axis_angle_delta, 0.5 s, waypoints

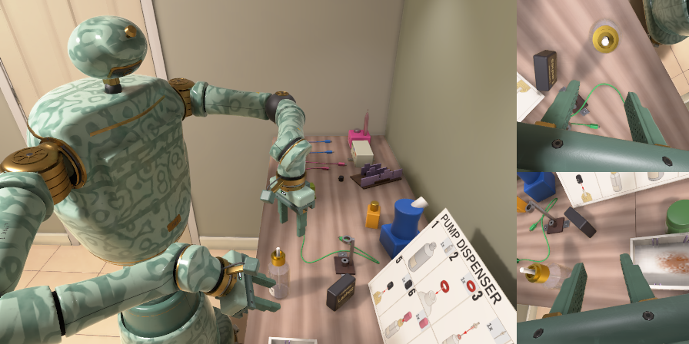R 512 -153 177, 52 50 -69, 51 -83 -22, 42. L 490 43 203, 1 0 -100, -86 51 0, 55. Base. Camera 710 -578 755, -38 77 -52, 91 41 -6

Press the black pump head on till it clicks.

right rotation: 0.08 -0.73 0.68 0.2
left position: 0.0 0.1 -0.1; rotation: -0.84 0.52 0.17 0.1
base: 2.0 2.4 7.5
